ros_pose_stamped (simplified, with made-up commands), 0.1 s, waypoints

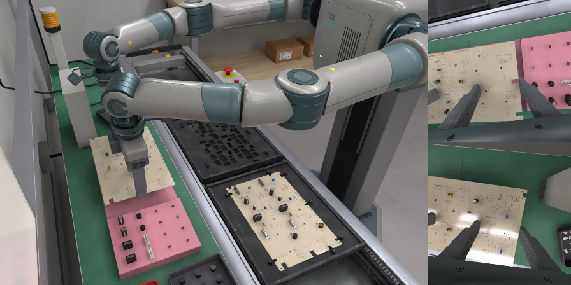R 810 -65 72, 0 13 -99, -1 -99 -13, 81. L 811 128 72, 0 -12 -99, 1 99 -12, 81. Base. Camera 886 752 662, -33 -72 -62, -91 41 1
right_pose: {position: {x: 0.8102, y: -0.0654, z: 0.0718}, orientation: {x: -0.998, y: 0.007, z: -0.001, w: 0.063}}
right_gripper: {position: 0.0813}
left_pose: {position: {x: 0.8113, y: 0.1281, z: 0.0717}, orientation: {x: 0.005, y: 0.998, z: -0.062, w: 0.000}}
left_gripper: {position: 0.0808}
base: {forward: 0.0000, left: 0.0000, turn_left: 0.000}

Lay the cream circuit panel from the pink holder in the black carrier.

right_pose: {position: {x: 0.8097, y: -0.0601, z: 0.0719}, orientation: {x: -0.998, y: 0.006, z: 0.002, w: 0.069}}
right_gripper: {position: 0.0802}
left_pose: {position: {x: 0.8111, y: 0.1236, z: 0.0731}, orientation: {x: 0.007, y: 0.998, z: -0.068, w: -0.002}}
left_gripper: {position: 0.0797}
base: {forward: 0.0004, left: -0.0008, turn_left: 0.000}
